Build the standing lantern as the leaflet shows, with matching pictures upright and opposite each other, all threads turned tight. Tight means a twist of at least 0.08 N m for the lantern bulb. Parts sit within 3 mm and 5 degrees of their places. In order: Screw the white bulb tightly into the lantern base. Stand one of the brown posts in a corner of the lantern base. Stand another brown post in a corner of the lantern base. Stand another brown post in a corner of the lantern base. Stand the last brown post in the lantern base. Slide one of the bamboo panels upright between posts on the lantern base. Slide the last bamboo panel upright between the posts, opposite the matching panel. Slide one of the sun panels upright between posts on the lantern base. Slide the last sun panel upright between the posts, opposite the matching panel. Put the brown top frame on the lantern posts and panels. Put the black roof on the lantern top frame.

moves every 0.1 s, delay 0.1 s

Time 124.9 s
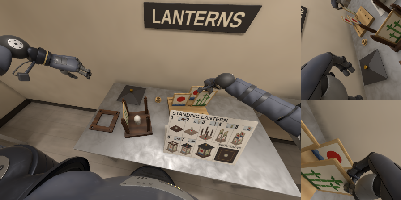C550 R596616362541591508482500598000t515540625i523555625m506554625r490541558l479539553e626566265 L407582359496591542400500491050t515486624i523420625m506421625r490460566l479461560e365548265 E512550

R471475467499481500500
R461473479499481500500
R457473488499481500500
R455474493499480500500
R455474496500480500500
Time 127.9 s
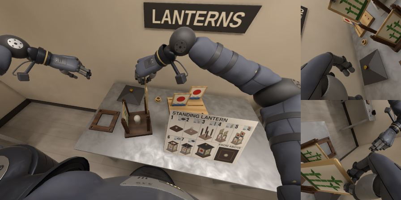C550 R493574341492590542402501480000t515540625i523555625m506554625r490541558l479539554e590552300 L407582359496591542400500491050t515486624i523420625m506421625r490460566l479461560e365548265 E512550

R500509499
R500511500e502501499
R500510500e502502499
R500510500
R501511499
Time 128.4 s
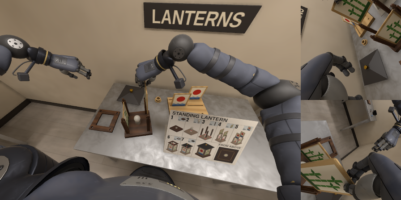C550 R493579341492590543402501480000t515540625i523555625m506554625r490541558l479539554e591554300 L407582359496591542400500491050t515486624i523420625m506421625r490460566l479461560e365549265 E512550

R501510500
R500508500
R500505500
hold
hold
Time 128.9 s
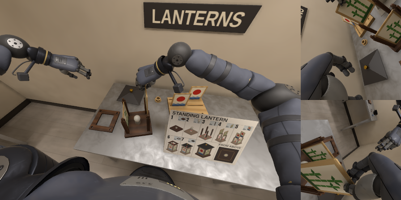C550 R493583341492590542402501480000t515540625i523555625m506554625r490541558l479539554e591556299 L407582359496591542400500491050t515486624i523420625m506421625r490460566l479461560e365548265 E512550

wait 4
R501500499
hold
hold
hold
R500511500
R500523500
